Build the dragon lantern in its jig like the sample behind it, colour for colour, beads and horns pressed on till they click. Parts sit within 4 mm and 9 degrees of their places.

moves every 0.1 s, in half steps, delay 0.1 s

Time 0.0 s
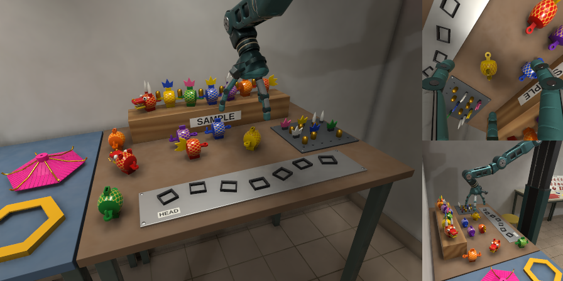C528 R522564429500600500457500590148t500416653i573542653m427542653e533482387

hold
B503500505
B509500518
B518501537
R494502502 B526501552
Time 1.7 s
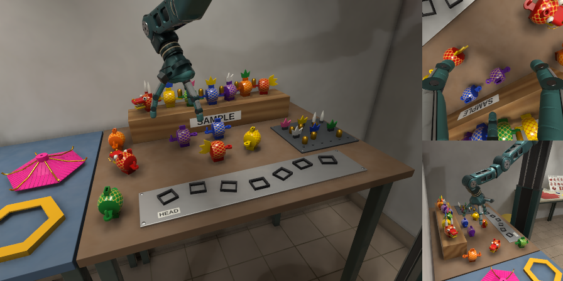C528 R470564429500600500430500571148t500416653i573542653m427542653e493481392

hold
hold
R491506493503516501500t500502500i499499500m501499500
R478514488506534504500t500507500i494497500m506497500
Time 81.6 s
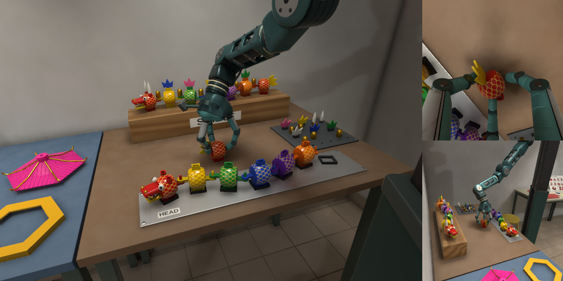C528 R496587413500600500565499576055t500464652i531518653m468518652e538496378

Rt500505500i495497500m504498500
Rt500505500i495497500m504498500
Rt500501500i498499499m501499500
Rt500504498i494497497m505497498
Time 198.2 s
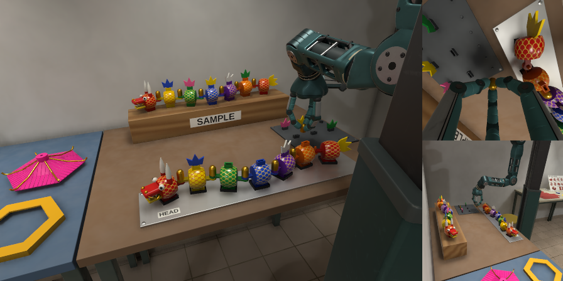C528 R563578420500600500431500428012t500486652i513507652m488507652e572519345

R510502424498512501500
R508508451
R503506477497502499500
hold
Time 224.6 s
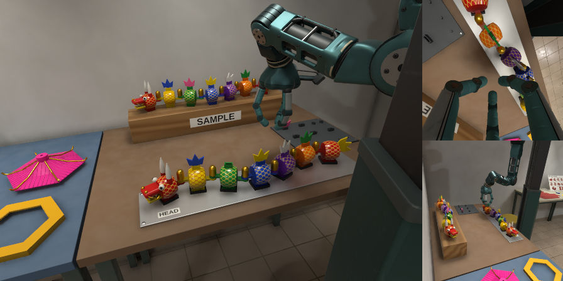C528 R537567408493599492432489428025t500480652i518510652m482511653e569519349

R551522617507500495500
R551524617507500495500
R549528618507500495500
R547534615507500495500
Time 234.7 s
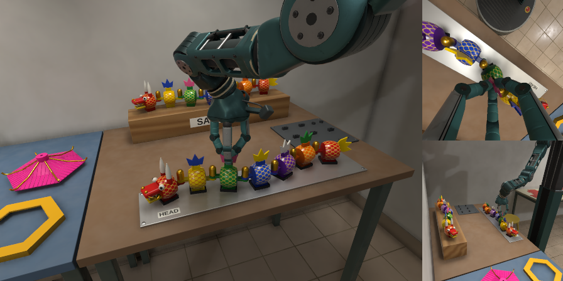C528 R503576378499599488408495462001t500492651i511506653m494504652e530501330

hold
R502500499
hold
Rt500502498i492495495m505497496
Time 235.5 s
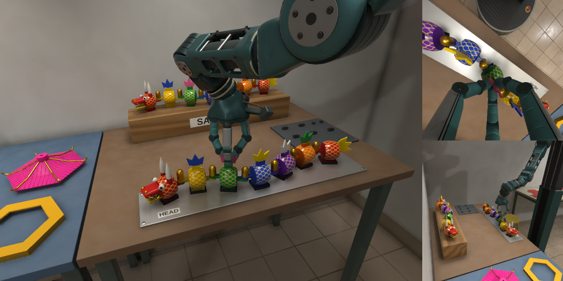C528 R503576378499599488408495462008t500487651i512507652m491505651e530501330

R500500500t500497500i503502500m496502501
hold
Rt500501500m501499500
hold
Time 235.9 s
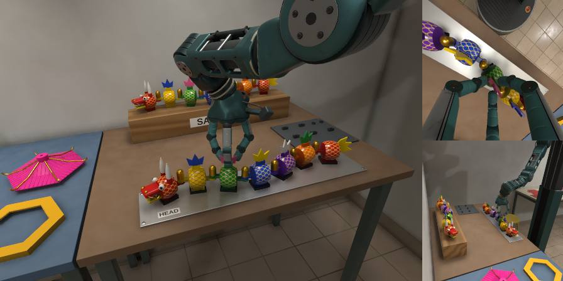C528 R503576378499599488408495462023t500480652i517510652m482510652e530501330

hold
hold
hold
hold
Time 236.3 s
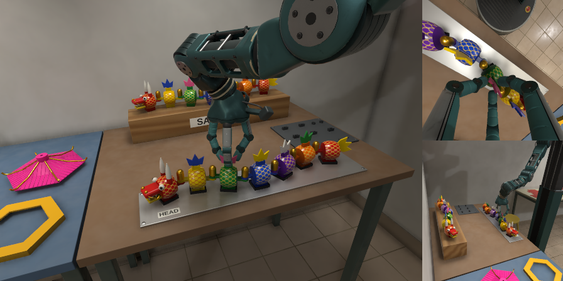C528 R503576378499599488408495462022t500481652i517510652m483510652e530501330

hold
hold
hold
hold
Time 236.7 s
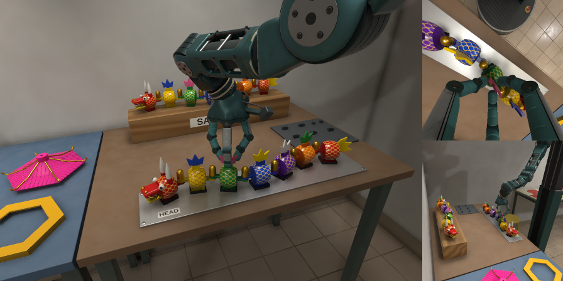C528 R503576378499599488408495462022t500481652i517510652m483510652e530501330

hold
hold
hold
R501484502
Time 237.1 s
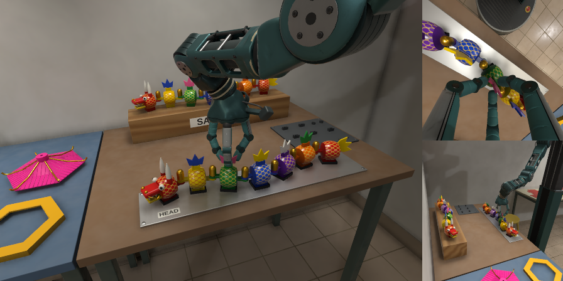C528 R503576378499599488408495462022t500481652i517510652m483510652e530501330

R500466504
R500454506
R500450506
R497448514
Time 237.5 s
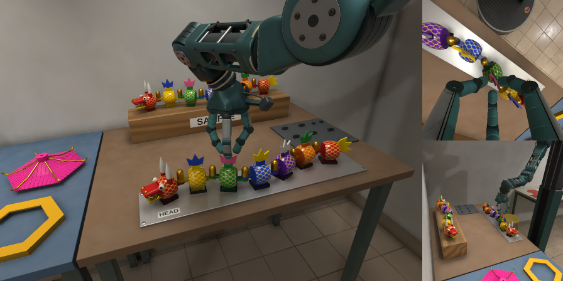C528 R503570379499599489408495462022t500481652i517510652m483510652e530502329

R494446526
R489438541
R484432550
R485442543
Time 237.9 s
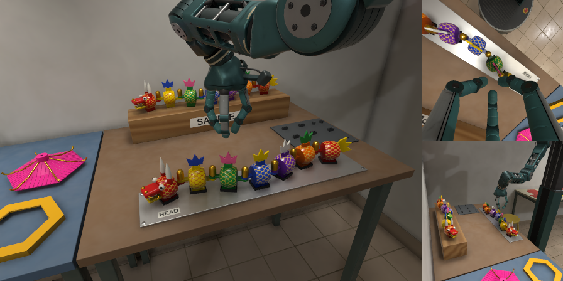C528 R502558384499599489408494462022t500481652i517510652m483510652e528499333

R490460528
R496480512
hold
hold
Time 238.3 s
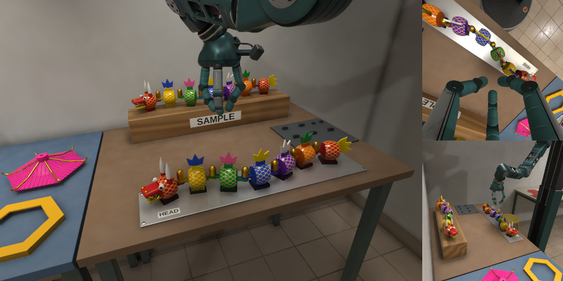C528 R500548391499599488408494462022t500481652i517510652m483510652e525492339

hold
Rt500496500i503501500m497502500
Rt500491500i507504500m492505500
Rt500486500i512507500m488507500
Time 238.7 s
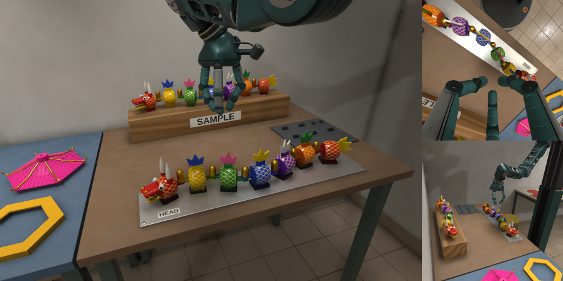C528 R500548391499599488408495462025t500479652i518510652m482510652e525492339

R500500500t500483500i515509500m485509500
Rt500484500i515509500m485508500
hold
hold
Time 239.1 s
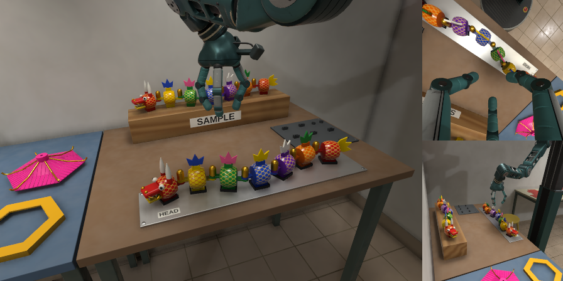C528 R500549391499599488408495462063t500460652i534520652m466520653e525492339

hold
hold
hold
hold
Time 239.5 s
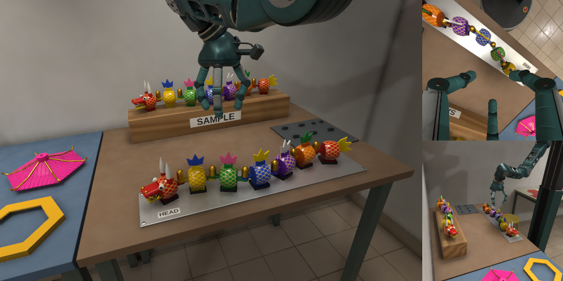C528 R500549391499599488408495462070t500457652i538522652m462522652e525492339

hold
hold
hold
hold
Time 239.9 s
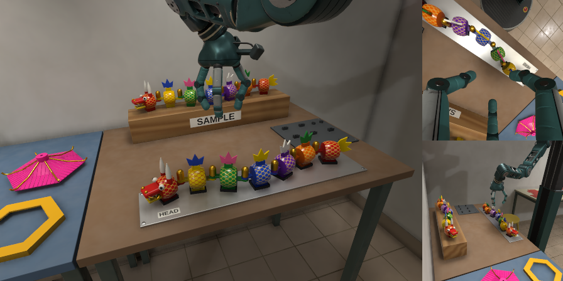C528 R500549391499599488408495462070t500457652i538522652m462522652e525492339

done
